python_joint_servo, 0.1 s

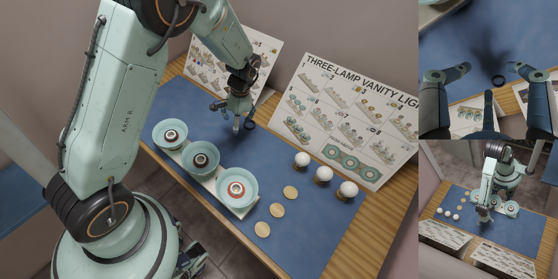R joints -2 28 108 0 37 -33, 458 17 115, -1 1 -100, 82 57 -1, 69, tips 0 -42 146, 37 21 146, -37 22 146. Torso joints 291. Base. Camera 41 -279 743, 39 42 -82, 69 -72 -4
arm.servo_j([-0.032, 0.493, 1.894, 0.007, 0.648, -0.575])
arm.gripper.move(0.069)
arm.move_thumb(0.000, -0.042, 0.146)
arm.move_index(0.037, 0.021, 0.146)
arm.move_middle(-0.037, 0.022, 0.146)
torso.move(0.291)
base.move(0.000, 0.000, 0.000)

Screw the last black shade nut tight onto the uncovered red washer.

arm.servo_j([-0.031, 0.572, 1.786, -0.003, 0.666, -1.066])
arm.move_index(0.037, 0.020, 0.146)
